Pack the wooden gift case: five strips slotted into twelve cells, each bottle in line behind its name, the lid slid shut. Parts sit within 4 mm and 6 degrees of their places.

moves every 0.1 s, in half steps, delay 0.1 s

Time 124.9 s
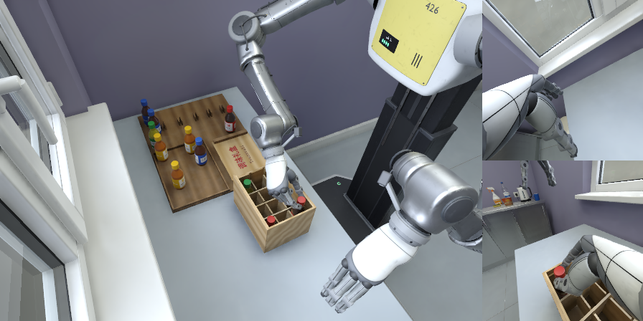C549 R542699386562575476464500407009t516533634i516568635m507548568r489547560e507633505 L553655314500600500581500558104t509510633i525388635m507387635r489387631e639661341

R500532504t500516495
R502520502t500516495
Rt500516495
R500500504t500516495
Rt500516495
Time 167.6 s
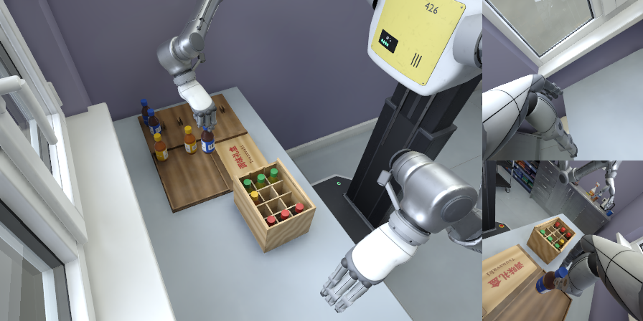C549 R475675440500600500563500422009t516533634i516568635m507548568r489546561e497591528 L553655314500600500581500558104t509510633i525388635m507387635r489387631e639661341

R567474416500492500500t501516495e493494444
R569474416498492500500t501516495e494488436
R567472416498492500500t501516495
R567474416498492500500t501516495
R567472416498492500500t501516495e500492428
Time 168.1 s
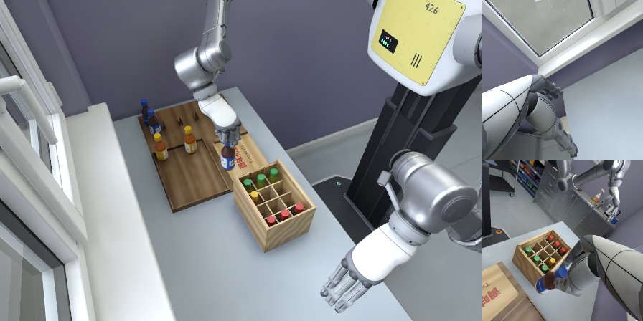C549 R492668417500600501569500427009t516533634i516568635m507549567r489547560e495587513 L553655314500600500581500558104t509510633i525388635m507387635r489387631e639661341

R569474418500492500500t501516495e502492424
R569476416500492500500t501516495e509494416
R565488420498494500500t501516495e513502419 Le496498500
R560506425498494500500t501516495e515512423
R550518441498494500500t501516495
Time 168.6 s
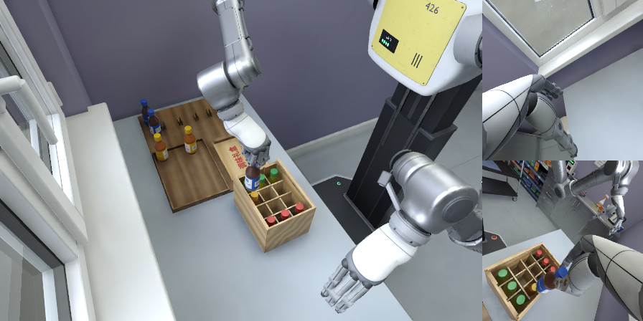C549 R510664394500600501573500432009t516533634i516568635m507549567r489547560e497585493 L553655314500600500581500558104t509510633i525388635m507387635r489387631e639661341

R534518460498496500500t501516495
R519512481498498500500t501516495
R508504496t501516495
Rt501516495
Rt501516495
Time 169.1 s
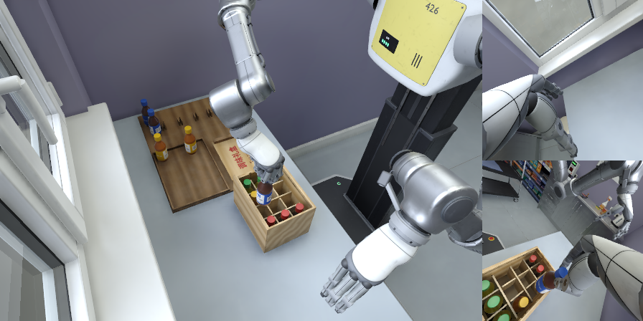C549 R516668386500600500575500434009t516533634i516568635m507549567r489547560e499589482 L553655314500600500581500558104t509510633i525388635m507387635r489387631e639661341

Rt501516495
R500504502t501516495
R500516502498500500500t501516495
R500530504t501516495
R502542504t501516495e505530490
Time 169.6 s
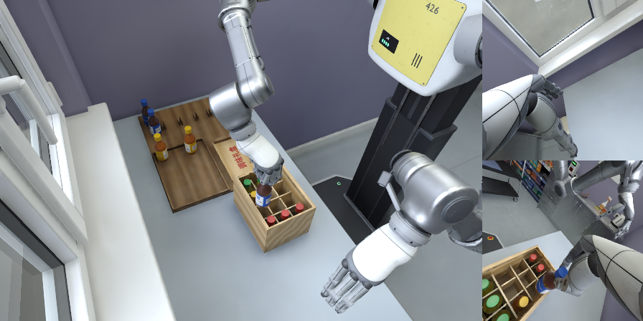C549 R516671386501600499575499434009t516533634i516568635m507549567r489547560e499590482 L553655314500600500581500558104t509510633i525388635m507387635r489387631e639661341

R502550504t501516495e507534488
R502554504498500502500t501516495e507538488
R502554504t501516495e509542490
R504558504t500516495e511546487
R502564504t500516495e513548483
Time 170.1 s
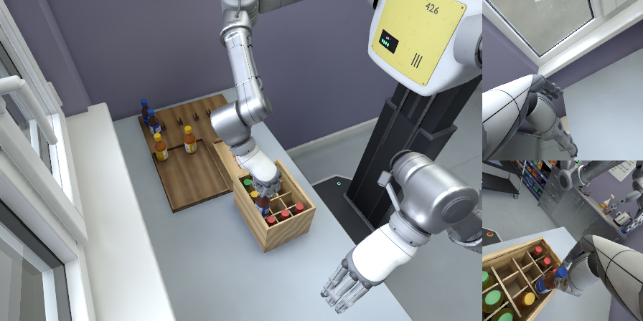C549 R516686386500600499575499434009t516533634i516568635m507549567r489547560e501599481 L553655314500600500581500558104t509510633i525388635m507387635r489387631e639661341

R504572504t500516495e515554483
R504566502498500502500t500516495e517550487
R504554504498500504500t500516495
R504540506t500516495
R504532504t500516495
